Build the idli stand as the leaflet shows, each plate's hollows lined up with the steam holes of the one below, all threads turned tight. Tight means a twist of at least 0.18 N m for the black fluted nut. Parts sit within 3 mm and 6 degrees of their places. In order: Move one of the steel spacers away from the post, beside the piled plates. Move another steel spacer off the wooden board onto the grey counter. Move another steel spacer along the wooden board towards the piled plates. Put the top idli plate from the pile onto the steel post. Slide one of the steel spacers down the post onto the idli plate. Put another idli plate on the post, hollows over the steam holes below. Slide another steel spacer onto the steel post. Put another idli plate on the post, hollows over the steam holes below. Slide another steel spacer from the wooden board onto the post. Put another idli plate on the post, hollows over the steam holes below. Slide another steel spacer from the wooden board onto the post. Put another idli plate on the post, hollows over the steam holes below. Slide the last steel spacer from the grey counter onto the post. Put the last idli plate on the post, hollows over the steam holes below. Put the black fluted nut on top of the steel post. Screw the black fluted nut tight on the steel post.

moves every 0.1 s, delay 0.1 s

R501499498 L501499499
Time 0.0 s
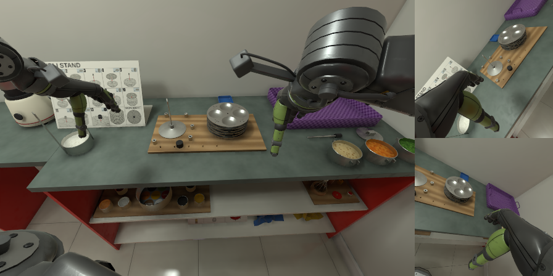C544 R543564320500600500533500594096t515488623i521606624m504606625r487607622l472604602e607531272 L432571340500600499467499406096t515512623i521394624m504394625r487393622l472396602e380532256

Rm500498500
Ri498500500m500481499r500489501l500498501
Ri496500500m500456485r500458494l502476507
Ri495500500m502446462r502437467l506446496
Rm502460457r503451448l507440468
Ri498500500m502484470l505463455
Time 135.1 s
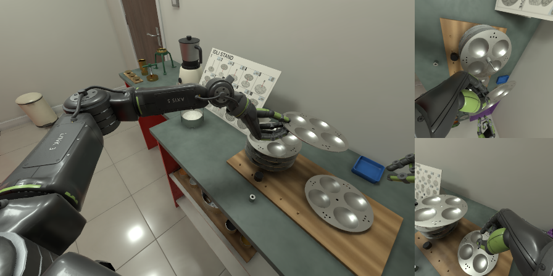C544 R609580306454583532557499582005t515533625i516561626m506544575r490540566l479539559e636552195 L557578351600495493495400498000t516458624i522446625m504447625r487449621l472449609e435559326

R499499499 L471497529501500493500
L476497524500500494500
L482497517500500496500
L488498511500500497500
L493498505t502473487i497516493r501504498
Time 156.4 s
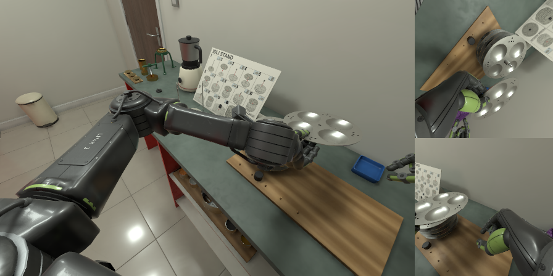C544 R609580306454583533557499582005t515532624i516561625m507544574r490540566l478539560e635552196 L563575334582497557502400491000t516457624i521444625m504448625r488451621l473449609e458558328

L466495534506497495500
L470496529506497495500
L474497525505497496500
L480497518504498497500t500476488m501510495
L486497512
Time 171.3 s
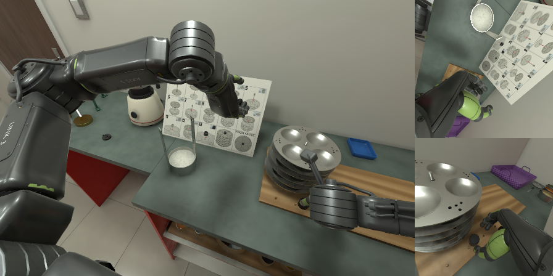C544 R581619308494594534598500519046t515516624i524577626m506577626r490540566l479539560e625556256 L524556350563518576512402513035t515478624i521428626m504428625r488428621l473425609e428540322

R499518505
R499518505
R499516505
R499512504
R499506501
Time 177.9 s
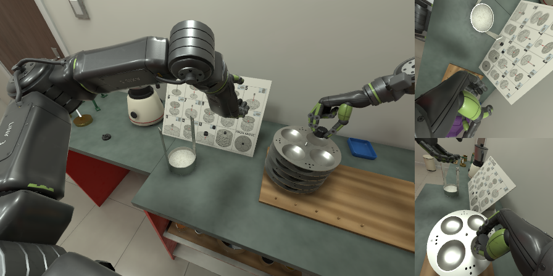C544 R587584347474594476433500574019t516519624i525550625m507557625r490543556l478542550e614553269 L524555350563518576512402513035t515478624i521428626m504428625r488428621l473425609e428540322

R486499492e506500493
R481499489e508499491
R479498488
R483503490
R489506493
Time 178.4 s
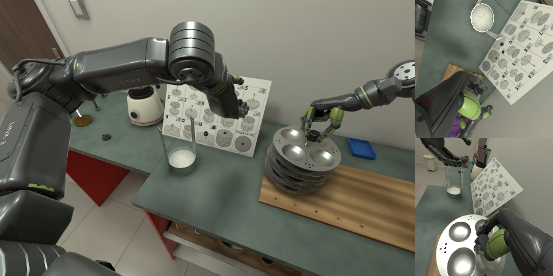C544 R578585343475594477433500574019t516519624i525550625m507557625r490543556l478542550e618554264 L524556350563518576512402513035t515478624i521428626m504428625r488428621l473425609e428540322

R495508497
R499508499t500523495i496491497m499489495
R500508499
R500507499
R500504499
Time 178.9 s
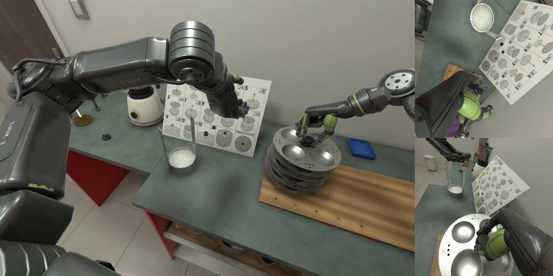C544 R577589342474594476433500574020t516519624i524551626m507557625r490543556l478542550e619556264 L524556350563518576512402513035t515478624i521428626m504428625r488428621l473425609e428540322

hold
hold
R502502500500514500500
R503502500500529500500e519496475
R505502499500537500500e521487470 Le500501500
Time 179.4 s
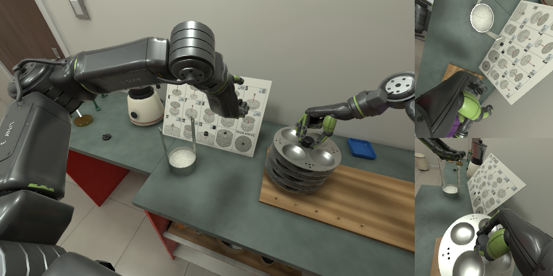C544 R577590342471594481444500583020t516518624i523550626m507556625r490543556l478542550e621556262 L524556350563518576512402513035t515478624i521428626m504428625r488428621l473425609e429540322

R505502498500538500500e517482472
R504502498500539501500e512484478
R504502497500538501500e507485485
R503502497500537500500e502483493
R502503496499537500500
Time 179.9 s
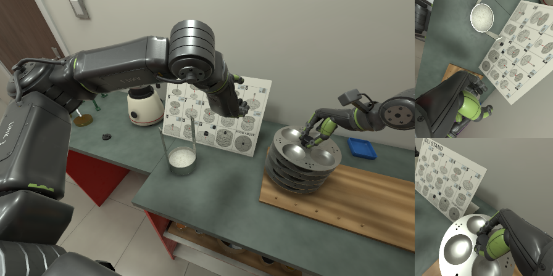C544 R578589343465594504510500600020t515519624i523550626m507556625r490543556l478542550e629547249 L524555350563518576512402513035t515478624i521428626m504428625r488428621l473425609e428539322

R502502495499539500500
R502502495500541500500e490490515
R502502495500546500500e483488525
R501502494500551500500e475489535
R500502494499554500500e466492543
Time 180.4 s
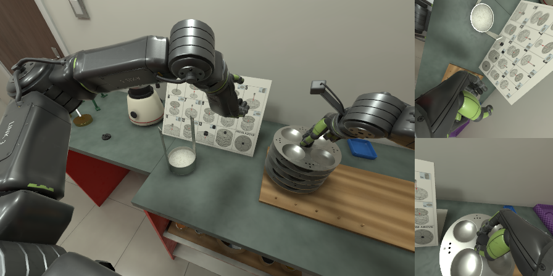C544 R580589343477594527577500564020t515519624i523550626m507557625r490543556l478542550e624540254 L524555350563518576512402513035t515478624i521428626m504428625r488428621l473425609e428540322

R499502494499555500500e460496545
R498502494499550499500
R497502494499542499500t501521496i499494498m499489495e463497532
R497502495500529499500t500510499i499496499m499495498e473493520
R498502497500513500500t500499500i499500500m500499500e485492509
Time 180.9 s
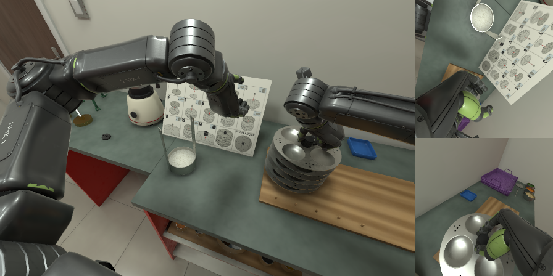C544 R581589341506594534598500482020t514519624i524551626m507557625r490543556l478542550e606537273 L524555350563518576512402513035t515478624i521428626m504428625r488428621l473425609e428539322

Rt500497500i499503501m500502500
Rt500496500i500506501m500504500
Rt500491499i500515499m500515499r500498502l500499502
Rt500494500i500521497m500518499r500499504l500499503
Rt501500500i499520497m499517499r500498507l501498506
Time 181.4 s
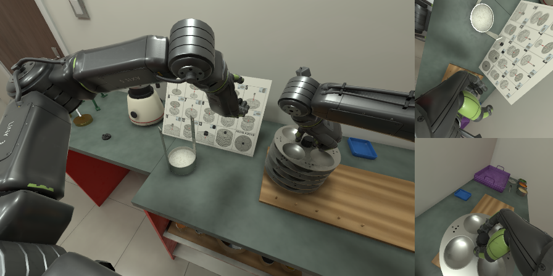C544 R581590341508594534597500476037t514512624i523560627m507567625r490542557l478541551e603535275 L524555350563518576512402513035t515478624i521428626m504428625r488428621l473425609e428539322

Rt501507500i500511499m499511499l501499503
R501498499502491499500t500508500i500502501r500500504l500500502e505492494
R502498500504477497500m500499501r500500502l500500502
R503498500505462496500t500504500i501500500m500501501r500499503l500499504
R503499501505452495500t501511498i500496499m500496500r500499501l501499502
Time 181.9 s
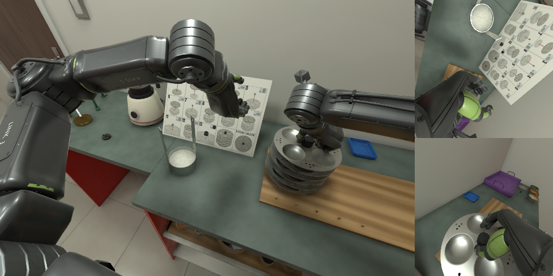C544 R581590342500592539600497508044t515518624i523575625m506580625r490541564l478540558e610533269 L524555350563518576512402513035t515478624i521428626m504428625r488428621l473425609e429539322

R502498501505447494500t501518497i499493499m500493499r500500497l501500498
R502498501504445492500t500519496i499492499m500492499r500500497
R502497501503447491500i500494499m500494499r500500497e531509456
R501497501503450491500t498489501i501506501m500500501r500500502l500500502e521504464
R500497502503456491500t498482503l500500502
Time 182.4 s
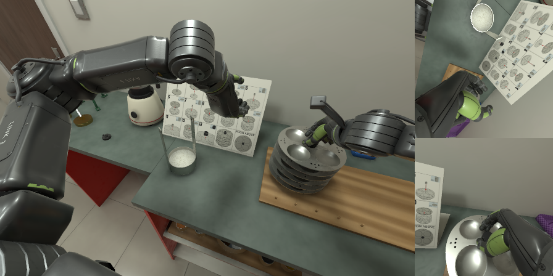C544 R580590343477592533556485582021t517533622i523566624m506572624r490540562l479540556e626536251 L524555350563518576512402513035t515478624i521428626m504428625r488428621l473425609e428540322

R500497501502465493500t497481502
R500497501502473494500t498488501r500500502l500500502e501492493
R500498500502476494500
R499499500501477494500t498497500
R499499500501477493500t498500500e500508505
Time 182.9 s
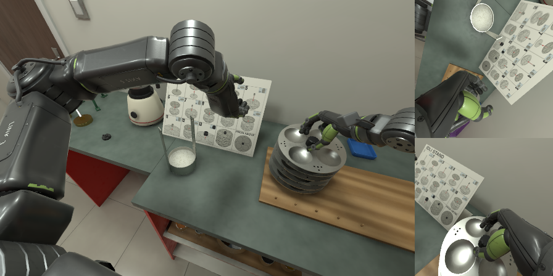C544 R580589343473594521499478598046t515513625i524574625m506574625r490540566l479539559e629534243 L524555350563518576512402513035t515478624i521428626m504428625r488428621l473425609e428540322

R499499500501476492500t498502500e503523506
R499499499501476492500t499503500e503530508
R498499499501476493500t499504500e501528509
R498498499500471491500t498505499e496530517
R498498498500462486500t498506499e489528527
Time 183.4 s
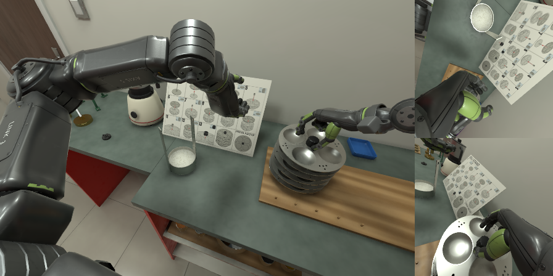C544 R579589343481598509449482584045t516514625i524574625m506574625r490540566l479539559e629547248 L524555350563518576512402513035t515478624i521428626m504428625r488428621l473425609e428540323

R498499498500456485500t498506499
R497498498498459486500t497506499
R496497498497468489500t497506500
R496496498498482493500
hold
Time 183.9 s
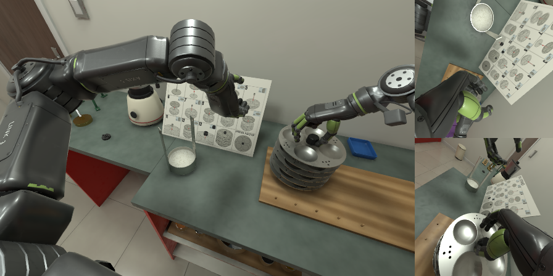C544 R579589341498600500408499538040t515519625i524574625m506574625r490540566l479539559e620550262 L524555350563518576512402513035t515478624i521428626m504428625r488428621l473425609e428539322

R499497499500499499500t498505499
R500498499
hold
R502499502t500503499
R509499507500500499500t500507499i500497500m500498500r500500499
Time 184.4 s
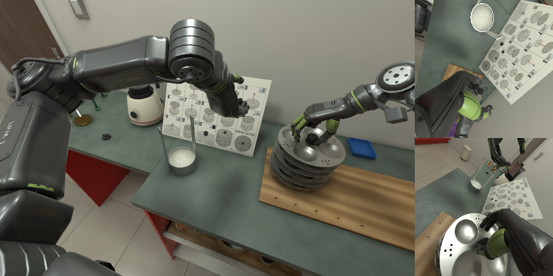C544 R579589341499600499407499537038t515521624i524574625m506574625r490540566l479539559e619550263 L524555350563518576512402513035t515478624i521428626m504428625r488428621l473425609e428539322

R513499509t500514498i499493499m500494499r500500497l500500497
R510499506t500521495i499489498m500490498
Rt500525491i499488497m500489496r500500497l501500497
R499498500r500500497l501501498
R498498500501504499500t500519493i499492498m500487496l501501498
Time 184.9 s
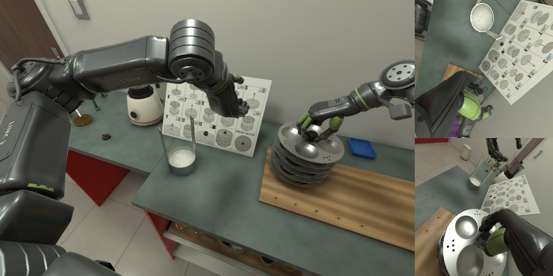C544 R583589344499600499407500537014t518536622i523561623m506568624r490540562l479540556e618550265 L524555350563518576512402513035t515478624i521428626m504428625r488428621l473425609e428539322

R498500500500518499500t499516494m500486496r500500497l500500498e509496489
R500502499500531499500i500495499m499484495l500500498
R501504499500539500500t497511497i500499501m499486496r500501497l500500498e516486476
R502506498500542500500t497513496i500499500m499485495l500501498e512481479
R504506498499542500500t497516494i500497499m500483494e507480484
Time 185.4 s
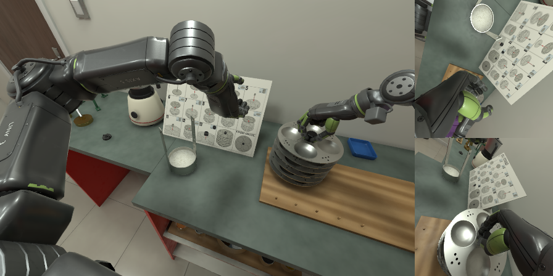C544 R583590345500600500435500576009t519538622i522556623m506569625r491541558l479540553e624547258 L524555350563518576512402513035t515478624i521428626m504428625r488428621l473425609e429540322

R504506498499541500500t498517493m500481493r499501499l500501499e501482493
R504506497499540500500t498517493i499495499m500479493r499501499l500501499e497481498
R503506496499541500500i499497499e492478504
R503506495498542500500m499478492r500501499e487480511
R502506495498543500500t499517493e483485518
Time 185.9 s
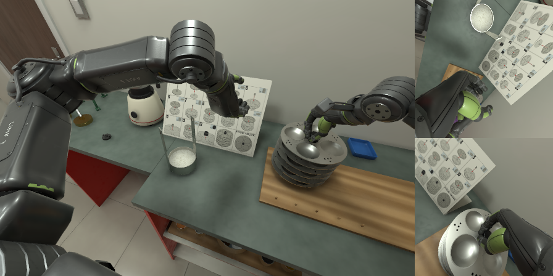C544 R583590345499600501512499599003t518542621i522553622m507567625r490542556l478542551e622533255 L524555350563518576512402513035t515478624i521428626m504428625r488428621l473425609e429540322

R502505496498549499500t501518492i500497499m498483494r500501499e476487526
R501500497499554499500i499493498m499495499e469488532
R500499498499556499500t502514494i499492498
R500500497499554499500i499491498m500494499e462497535
R499500497499541499500t502514493i499490497m500493498
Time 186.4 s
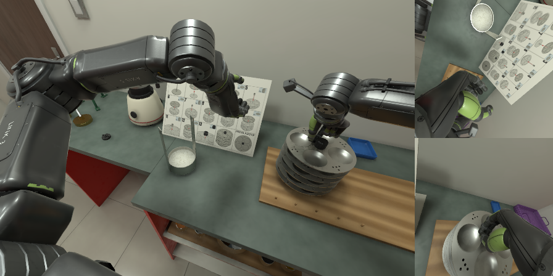C544 R584591344499600500583501555000t516548619i523556623m506554622r490543556l478542551e610528266 L524555350563518576512402513035t515478624i521428626m504428625r488428621l473425609e428539322

R500500497499520499500t502515493i498489496m500492497
Ri498489496m499492497
Rt501512495i498491497m499495498r500501499l500500499
R501499498500500500500t498493504i501500502m500501503r500497510l501497509
hold
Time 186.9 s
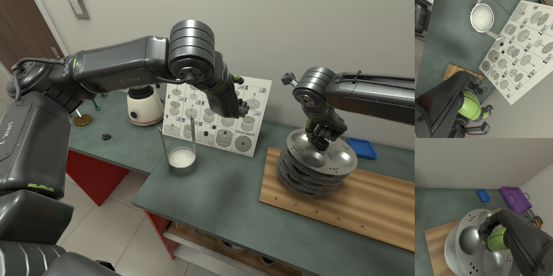C544 R583591344500600500595500531000t516548621i523555624m506552622r490543556l478542551e602528273 L524555350563518576512402513035t515478624i521428626m504428625r488428621l473425609e428539322

Rt499496503i501498501m500500503
Rt499497501i500499500m500502502l500500502
Rt500511495i499493497m500496498r500501499l500500499
R500498499t502522490i497488495m499491495r500500497l500500497
R500493499t502526487i497486494m499488493r500500497l501500497
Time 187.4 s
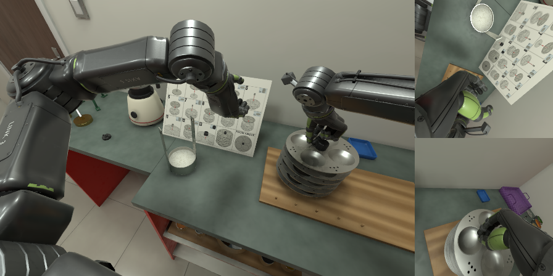C544 R584591344500600500595500530000t515544623i524552625m506551624r490540565l479539559e602528273 L524555350563518576512402513035t515478624i521428626m504428625r488428621l473425609e428540322

R500487498t501516493i498491497m500493497r500500497l501501497
R500484498t500506498i499496499m501498499r500500497l501501497
R500483498t500502499i499499500m501500500l500500498
R500484499t499492500i500506500m500508501r500500501l501500501
R501487499500496500500t499479501i501518501m500515501r500501504l500500502
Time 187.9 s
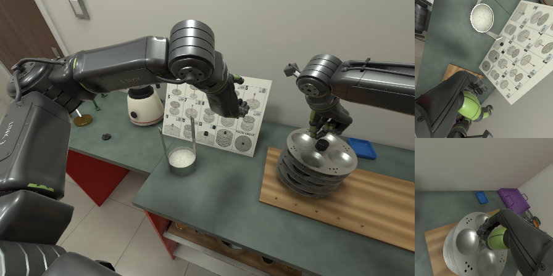C544 R584584344500600500595500530000t516544623i524553625m506553624r490540561l479539555e602525272 L524555350563518576512402513035t515478624i521428626m504428625r488428621l473425609e428539322

R501493498500483500500t499474501i501522501m500526501r500500504l500500502
R502498497500469500500t500477501i500515500r500501503l500500502e523498480
R503499495501458500500i499510499r500500502l500500502
R503498494501452501500m500503500
R503498493500449501500l500500502e534513465
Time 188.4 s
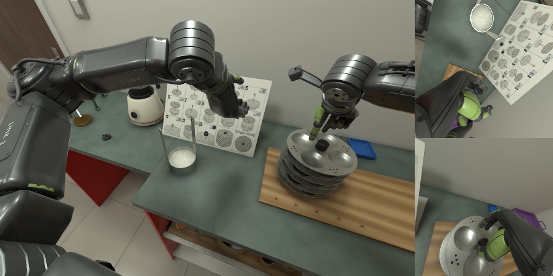C544 R584583343500600500568500573046t515516624i525576626m506578625r490540565l479540558e611525264 L524556350563518576512402513035t515478624i521428626m504428625r488428621l473425609e428540322

R504498493500449500500t500500501i499501500e529515468
R504498494501452500500t500501500e523517474
R504498495501456501500
R503499495500458500500
R503498495500458500500
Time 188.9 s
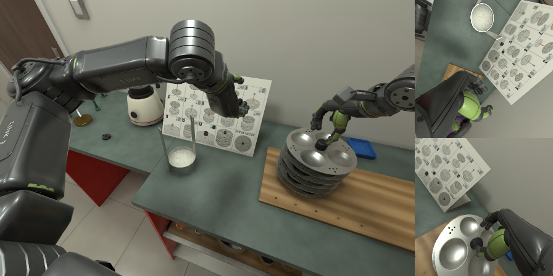C544 R586582340500600499479501598047t515516624i523578625m506578625r490540566l479540560e626535248 L524555350563518576512402513035t515478624i521428626m504428625r488428621l473425609e428540322

R503498495501457500500e504532506
R503499495501454500500e498539517
R503500495500453500500e490532525
R501500496500458500500e486515525
R499499497501468500500e486506523
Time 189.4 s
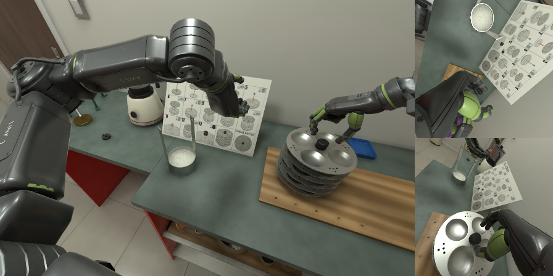C544 R588582338499600499415500552047t515516624i523578625m506578625r490540566l479540560e624549256 L524555350563518576512402513035t515478624i521428626m504428625r488428621l473425609e428539322

R499498498501482499500
R499499498500494499500
hold
hold
L500499491t500492500i500509500m500509500r500508500l500507500
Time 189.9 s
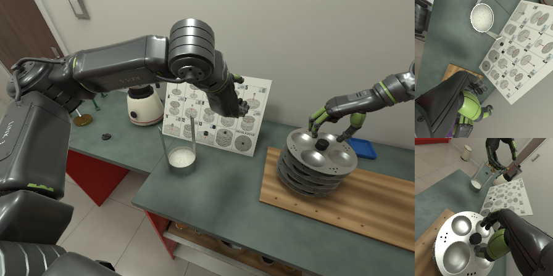C544 R588581337500600500407500538047t515516624i523578625m506578625r490540566l479540560e622549259 L524555350563518576512402513035t515478624i521428626m504428625r488428621l473425609e428539322

L501500481t500497500i500503500m500501500r500507500
L503499469501500499500t501487498i500507498m500503499r500507500l500507500
L504500461502500499500t500497501i500506500m500505500r500505500l500506500
L508502454502500499500t500498500i500504500m500505500r500504500
L513505451501500498500t499499501i500503500m500505500
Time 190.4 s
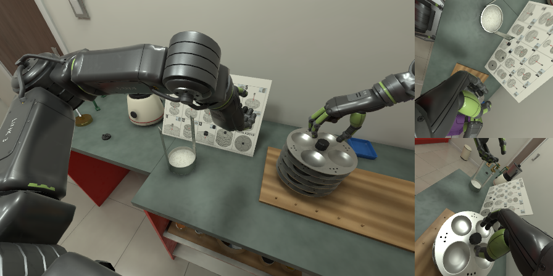C544 R588581337500600500407500538047t515516624i523578625m506578625r490540566l479540560e622549259 L525555336563516576511401511018t515469624i521437625m504435625r488437621l472435610e431537323

L521509453501500498500t500495498i500503499m500501499e543487505
L527514457502500499500t501485496i500508498m500503499
L530516459502500499500t500498499i500501500m500501500
L530519460501500498500t500494498i500502499m500502499
L530523464501500498500t499505502i500498501m500499501
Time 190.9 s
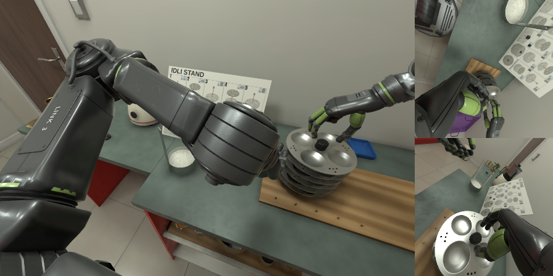C544 R588582338500600500407500538047t515516624i523578625m506578625r490540566l479540560e622549259 L540564310563511577508401508006t515461622i521443624m504439624r488439621l472437609e463532325

L529528470501500499500t500498500i500502500m500501500
L524536483501500499500t501494498i500504499m500502499e540516493
L519544495502500498500t500505502i500497501m500501501e526523497
L515549503e517528499
L514550505501500498500m500499501e514530499
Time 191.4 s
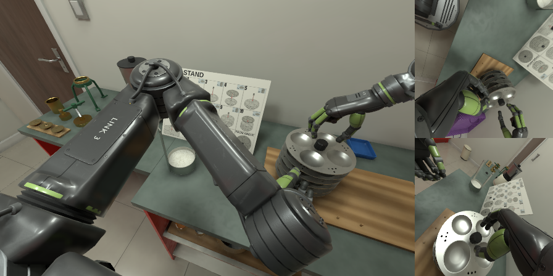C544 R588582338500600500407500538047t515516624i523578625m506578625r490540566l479540560e622550260 L554585303563507577505400505009t515464624i521441625m504440626r488439621l472437609e483542322

L514549507501500498500
L515546508501501499500
Re499500502 L517536512501501500500e503529499
L518524516e499526500
L514512516500500500500e496518501
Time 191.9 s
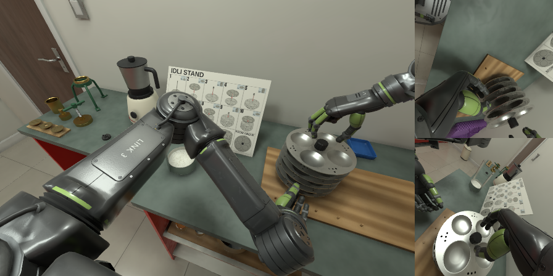C544 R588582338500600500407500538047t515516624i523578625m506578625r490540566l479540560e622550260 L563606309563504577503400503012t515467625i521440626m504439625r488439621l472437610e488557321

L510503513e497507501
L505498507e498500501
Le500498500
hold
hold
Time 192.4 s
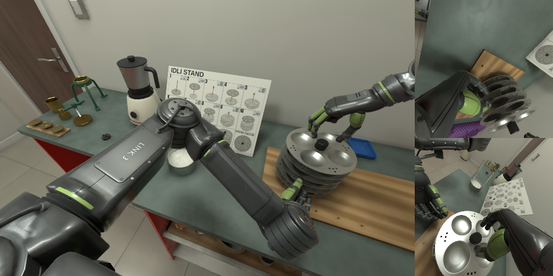C544 R588581337500600500407500538047t515516624i523578625m506578625r490540566l479540560e622549259 L566607313563504577503400503012t515467625i521440626m504439625r488439621l472437609e487559321

hold
hold
hold
L498499500
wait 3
L503499504
